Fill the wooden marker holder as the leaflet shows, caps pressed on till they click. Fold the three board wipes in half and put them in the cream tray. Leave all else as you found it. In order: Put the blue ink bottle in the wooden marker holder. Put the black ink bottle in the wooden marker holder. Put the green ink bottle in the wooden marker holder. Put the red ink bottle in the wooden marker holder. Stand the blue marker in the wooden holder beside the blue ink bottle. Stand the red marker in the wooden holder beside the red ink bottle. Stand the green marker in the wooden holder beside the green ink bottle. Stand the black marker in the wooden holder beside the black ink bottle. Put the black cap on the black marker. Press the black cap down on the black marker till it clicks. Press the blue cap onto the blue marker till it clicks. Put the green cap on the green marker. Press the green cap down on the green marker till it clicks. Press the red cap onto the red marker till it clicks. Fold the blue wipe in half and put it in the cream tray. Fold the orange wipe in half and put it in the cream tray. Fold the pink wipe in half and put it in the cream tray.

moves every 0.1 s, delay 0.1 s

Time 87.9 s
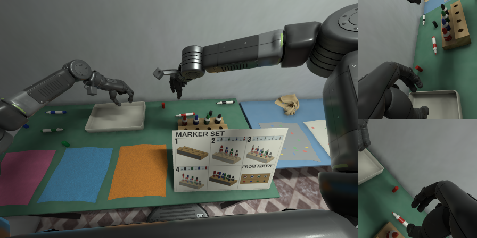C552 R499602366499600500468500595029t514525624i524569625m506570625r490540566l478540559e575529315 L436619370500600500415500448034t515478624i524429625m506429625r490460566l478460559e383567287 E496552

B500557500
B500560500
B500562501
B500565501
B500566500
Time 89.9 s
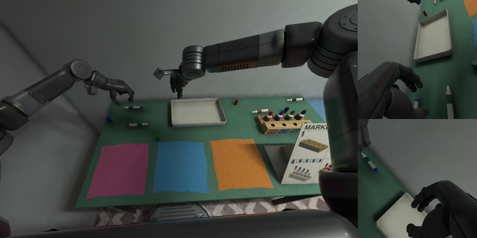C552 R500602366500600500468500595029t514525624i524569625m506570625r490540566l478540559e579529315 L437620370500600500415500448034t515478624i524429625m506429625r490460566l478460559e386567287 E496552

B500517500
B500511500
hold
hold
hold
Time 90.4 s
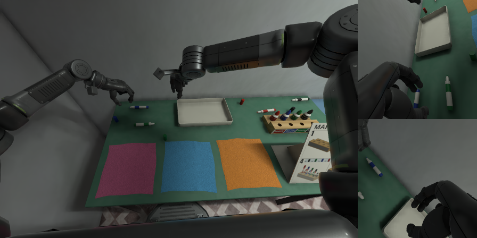C552 R500602366500600500468500595029t514525624i524569625m506570625r490540566l478540559e580529315 L437620370500600500415500448034t515478624i524429625m506429625r490460566l478460559e388567288 E496552

hold
hold
hold
hold
hold
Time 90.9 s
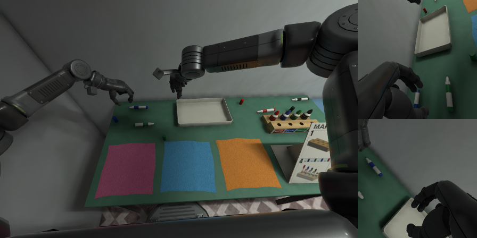C552 R500602366499600500468500595029t514525624i524569625m506570625r490540566l478540559e579529315 L436620370500600500415500448034t515478624i524429625m506429625r490460566l478460559e387567287 E496552

hold
hold
R501502499e504517503 L501502499e503511500
R500509499e510540505 L501509499e505528500
R501519499e512561506 L501519499e507542499
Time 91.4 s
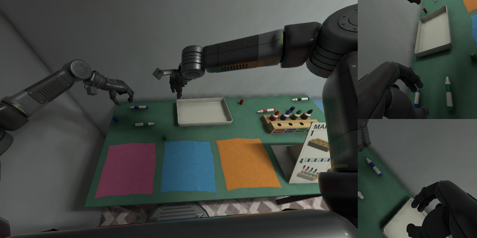C552 R499602366500600500468500595029t514525624i524569625m506570625r490540566l478540559e580535316 L436620370500600500415500448034t515478624i524429625m506429625r490460566l478460559e388571287 E496552

R502527499e510568505 L501526499e508547500
R502527499e507564503 L501527499e508544500
R501525499e503555502 L501525499e506539501
R501522499e502550502 L501522499e505536501
R501521499e501548502 L501520499e504534502
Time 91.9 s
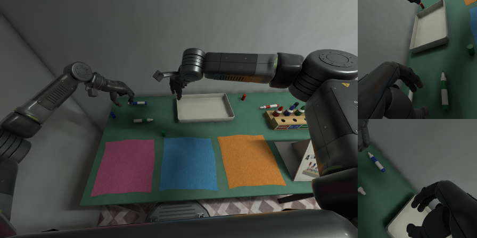C552 R500604365500600500468500595029t514525624i524569625m506570625r490540566l478540559e584553317 L436622369500600500415500448034t515478624i524429625m506429625r490460566l478460559e390581286 E496552

R501522499e500551502 L501521499e505536502
R501520500e498553502 L501519499e505536502
R501514499e496551502 L501514499e505534503
Re495540500 Le505522502
hold
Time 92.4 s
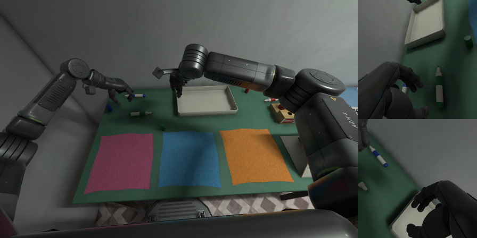C554 R500602362499600500468500595029t514525624i524569625m506570625r490540566l478540559e583565315 L436619366500600500415500448034t515478624i524429625m506429625r490460566l478460559e392585283 E496552

hold
hold
hold
hold
L500500501500498500500t500501500i500499500m500499500
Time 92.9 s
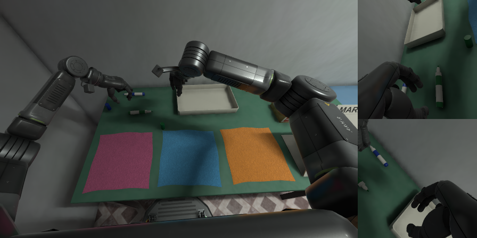C554 R500601362499600500468500595029t514525624i524569625m506570625r490540566l478540559e583566314 L436619366500600500415500448034t515478624i524429625m506429625r490460566l478460559e393585284 E496552

L500501503500496500500
L499503508499493499500
L499504512499490498500
L498506516499486498500
L497507518499484498500
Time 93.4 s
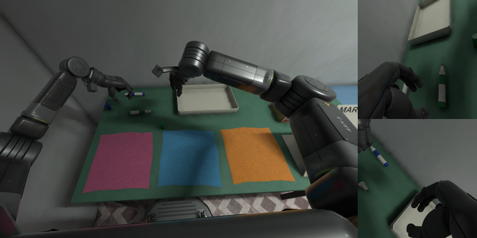C554 R500601362499600500468500595029t514525624i524569625m506570625r490540566l478540559e583566314 L436621370502600499421501439036t514479624i524428625m506428625r490460566l478460559e395586285 E496552

L497508519499483498500
L496507519499483497500
L497508519499483497500
L496508519499483498500
L497508519499483498500
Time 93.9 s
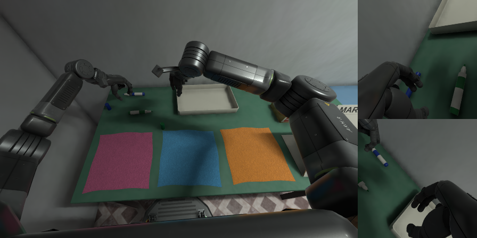C554 R500601362499600500468500595029t514525624i524569625m506570625r490540566l478540559e583566314 L434625380507600498442502419036t514479624i524428625m506428625r490460566l478460559e399587288 E496552

L497507519499483498500
L497507519499483498500
L497507519499483498500
L497508519499483498500
L497508519499484498500
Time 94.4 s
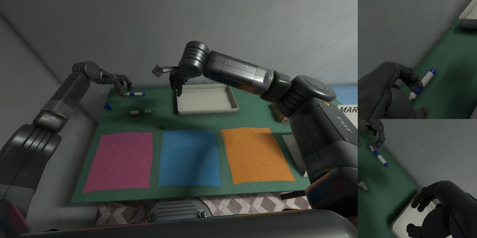C554 R500601362499600500468500595029t514525624i524569625m506570625r490540566l478540559e583566314 L432629389512599497467502406036t514479624i524428625m506428625r490460566l478460559e405587292 E496552

L497508519499483498500
L496507519499483498500
L497506517500485498500
L498506515500487498500
L499504510500490499500
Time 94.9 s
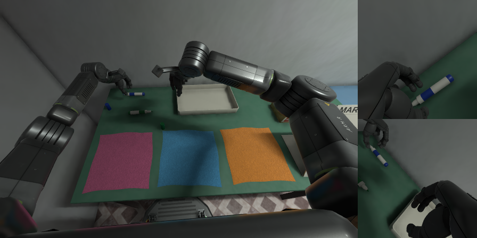C554 R500601362499600500468500595029t514525624i524569625m506570625r490540566l478540559e583566314 L430634399516599499493500400036t514479624i524428625m506428625r490460566l478460559e413585298 E496552

L499501506500493500500
L500500502500497500500
hold
hold
hold
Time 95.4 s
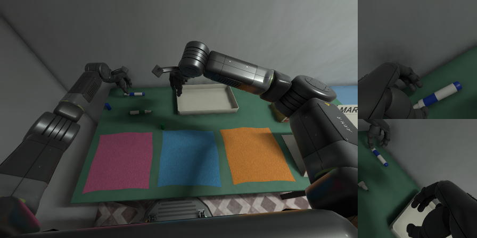C554 R500601362499600500468500595029t514525624i524569625m506570625r490540566l478540559e583566314 L430635402517598500501500400036t514479624i524428625m506428625r490460566l478460559e415584299 E496552

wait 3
L500500499
L500501499
L500502499
L501503498
L501504498
L500504499
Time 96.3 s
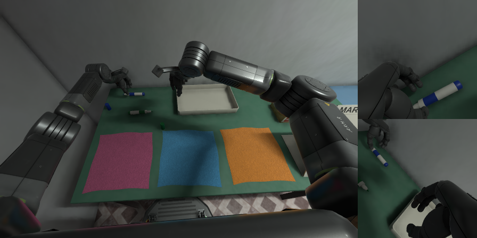C554 R500601362499600500468500595029t514525624i524569625m506570625r490540566l478540559e583566314 L430636402517598500501500400036t514479624i524428625m506428625r490460566l478460559e415585299 E496552

L500504499
L500504499
L500505498
L500505499
L501505499
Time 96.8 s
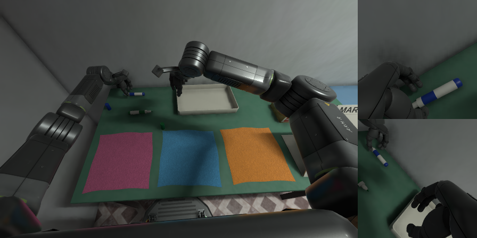C554 R500601362499600500468500595029t514525624i524569625m506570625r490540566l478540559e583566314 L429639402517598500501500400036t514479624i524428625m506428625r490460566l478460559e416585299 E496552

L501504499
L500504498
L500505498
L500505499
L501504499
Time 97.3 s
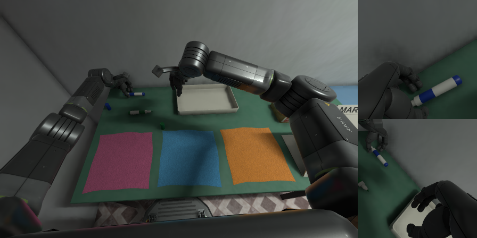C554 R500601362499600500468500595029t514525624i524569625m506570625r490540566l478540559e583566314 L429642402518598500501500400036t514479624i524428625m506428625r490460566l478460559e418586299 E496552

L501503499
L501503499
L501498499
L500498498m500499501
hold
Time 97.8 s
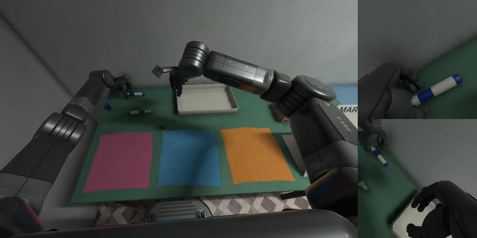C554 R500601362499600500468500595029t514525624i524569625m506570625r490540566l478540559e583566314 L430643402517598501501500400036t514479624i524428625m506428625r490460566l478460559e418586300 E496552

L500499498
hold
hold
hold
L501498499
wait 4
L502497498
hold
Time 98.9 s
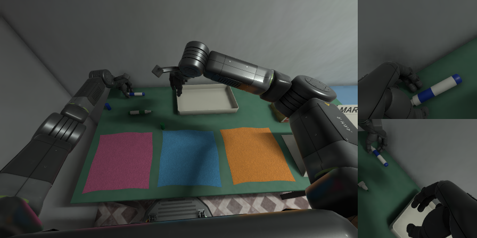C554 R500601362499600500468500595029t514525624i524569625m506570625r490540566l478540559e583566314 L430643402518598500501500400036t514479624i524428625m506427625r490460566l478460559e418586300 E496552

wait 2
Lt501497500i500502500m500503500
Lt501495500i500504500m500505500
Li500504500m500505500
Lt500495500i500504500m500505500
Lt500496500i500504500m500505500
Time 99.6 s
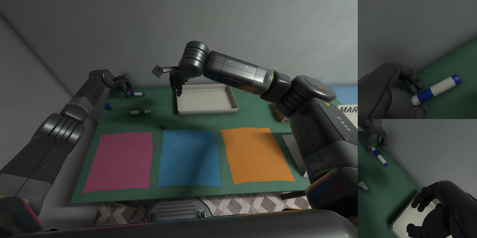C554 R500601362499600500468500595029t514525624i524569625m506570625r490540566l478540559e583566314 L430643402517598500501500400027t515474624i524432625m506432625r490460566l478460559e418586299 E496552

Lt500496500i500504500m500505500
Lt500496500i500504500m500505500
Lt500496500i500504500m500505500
Lt500496500i500504500m500505500
Lt500501500i500505500m500500499
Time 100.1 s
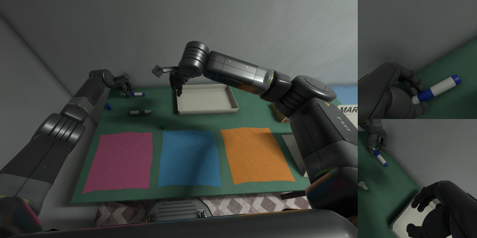C554 R500601362499600500468500595029t514525624i524569625m506570625r490540566l478540559e583566314 L430643402517598500501500400016t515469625i524438625m506438626r490460566l478460559e418586299 E496552

Li500505500
Lt500494498i500501499m500504498
Lt501483495i499504498m500508497r500499498l501500498
Lt502476492i498507497m500511496r500500497
Lt502476491i498510496m499512495l501500497
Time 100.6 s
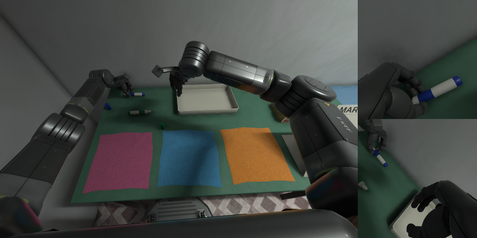C554 R500601362499600500468500595029t514525624i524569625m506570625r490540566l478540559e583566314 L430643402517598500501500400014t515468624i524440625m506440625r490460565l479460559e418586299 E496552

Lt502477492r500500497
Lt502478492r500500497l501500498
Ll500500498
Li499509497r500500497l500500498
hold
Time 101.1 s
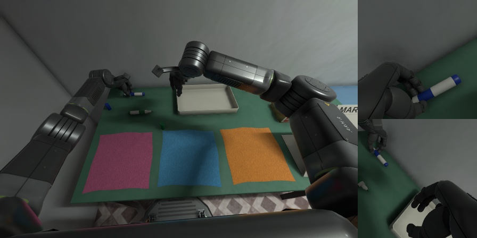C554 R500601362499600500468500595029t514525624i524569625m506570625r490540566l478540559e583566314 L430643402518598500501500400012t515467624i524440625m506440625r490460560l479460554e418586299 E496552

L500498499m500512495r500499497l500499498
L501495498
L501490498
L501484497r500499498l500499498
L500478495
L500475493
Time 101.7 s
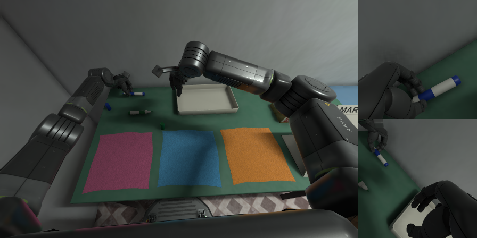C554 R500601362499600500468500595029t514525624i524569625m506570625r490540566l478540559e583566314 L430639401517598500501500400000t516455620i523446623m506447622r490459557l478459552e415586298 E496552

L499475489i499505499m500504499r499499499
L498476486t499511504i501496502m500496503r500501510l501502508
L498485489t499507504i501499502m500499503
L500493494t498505504i500501502m500500503
Lt499500502i500503501m500503501
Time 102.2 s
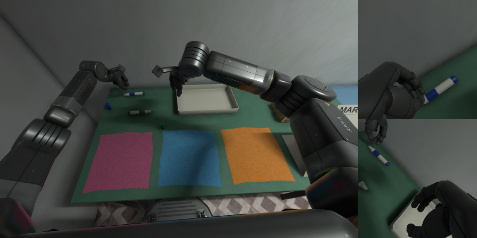C554 R500601362499600500468500595029t514525624i524569625m506570625r490540566l478540559e583566314 L429629397517599501501500400001t516461623i524443625m506447625r490460565l479461558e408586295 E496552

Lt500497501i500505500
Lt500498499i500503499
L501499499t500501500i500499500m500497500
L501500500500499501500t500510500i500490500m501489500
L501501501501498503500t500516500i500483500m500482500
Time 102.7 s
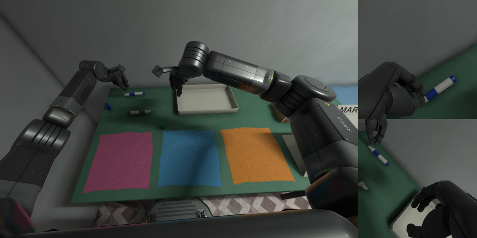C554 R500601362499600500468500595029t514525624i524569625m506570625r490540566l478540559e583566314 L429629397517598500501500400000t515460624i524447625m506448625r490460566l479461559e408586295 E496552

L502502503501497505500t500516500i500484500m500483500
L503505504501496506500
L503506505501495506500
L502507504501495507500
L502506505501495507500
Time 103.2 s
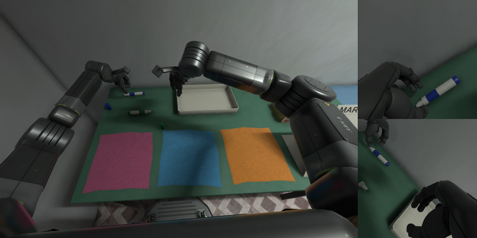C554 R500601362499600500468500595029t514525624i524569625m506570625r490540566l478540559e583566314 L430632399509600502508502400033t515477624i524429626m506429625r490460566l479461559e411587296 E496552

L503506504501495507500
L502507504501496506500
L501508502501497504500
L501509501
L501510499
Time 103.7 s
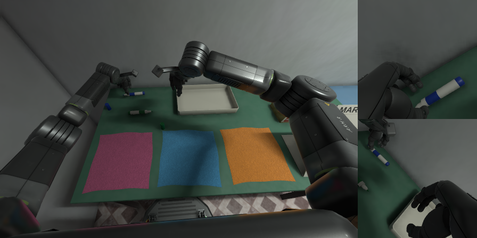C554 R500601362499600500468500595029t514525624i524569625m506570625r490540566l478540559e583566314 L430636401500600504514504401033t515477624i524429626m506429625r490460566l479461559e415587298 E496552

L500510499
L500509499
L500508499
L501506498
L501503499
